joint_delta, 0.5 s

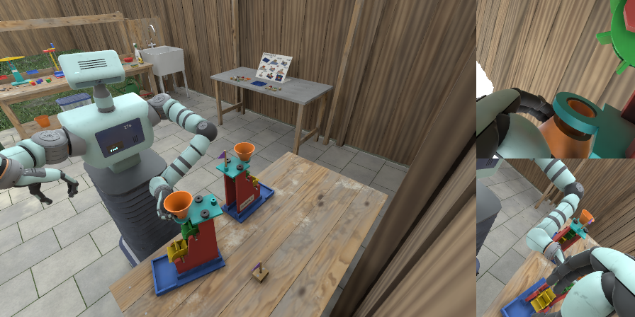R joints 83 84 -40 93 -88 118 100, 437 -282 461, -9 -3 -100, 9 100 -3, 34, tips 13 16 104, 20 63 105, 6 62 105. L joints 92 26 -99 99 0 -102 47, 583 -43 327, 88 31 37, -34 94 1, 59, tips 13 -3 105, 20 -71 106, 5 -78 106. Torso joints 214. Base. Camera 1060 -253 867, -57 58 -59, 73 69 -3

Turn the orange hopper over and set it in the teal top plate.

R500500500500500500500501t500500500i500500500m500500500 L493496497491493502504485t500488500i500506500m500505500 B500500500
